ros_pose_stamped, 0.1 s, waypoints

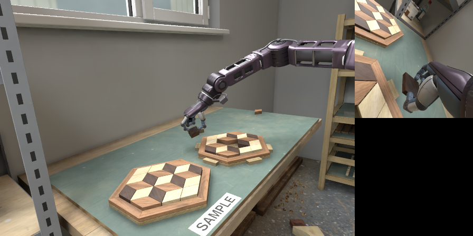R 637 -128 75, 5 -6 -100, 83 56 0, 20, tips 14 16 91, 14 61 92, 5 36 54, -8 34 49, -18 34 44. Base. Camera 378 679 359, 36 -90 -26, -93 -36 -5
pose: {position: {x: 0.6366, y: -0.1284, z: 0.0750}, orientation: {x: 0.470, y: 0.882, z: -0.016, w: 0.036}}
gripper: {position: 0.0201}
thumb: {thumb_x: 0.0141, thumb_y: 0.0159, thumb_z: 0.0910}
index: {index_x: 0.0137, index_y: 0.0608, index_z: 0.0917}
middle: {middle_x: 0.0055, middle_y: 0.0364, middle_z: 0.0543}
ring: {ring_x: -0.0083, ring_y: 0.0342, ring_z: 0.0489}
little: {little_x: -0.0181, little_y: 0.0340, little_z: 0.0441}
base: {forward: 0.0000, left: 0.0000, turn_left: 0.000}

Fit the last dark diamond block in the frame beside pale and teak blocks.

pose: {position: {x: 0.5618, y: -0.1294, z: 0.0761}, orientation: {x: 0.293, y: 0.953, z: -0.020, w: 0.075}}
gripper: {position: 0.0058}
thumb: {thumb_x: 0.0139, thumb_y: 0.0229, thumb_z: 0.0888}
index: {index_x: 0.0151, index_y: 0.0529, index_z: 0.0887}
middle: {middle_x: 0.0055, middle_y: 0.0374, middle_z: 0.0536}
ring: {ring_x: -0.0083, ring_y: 0.0345, ring_z: 0.0486}
little: {little_x: -0.0179, little_y: 0.0342, little_z: 0.0436}
base: {forward: 0.0005, left: 0.0000, turn_left: -0.001}
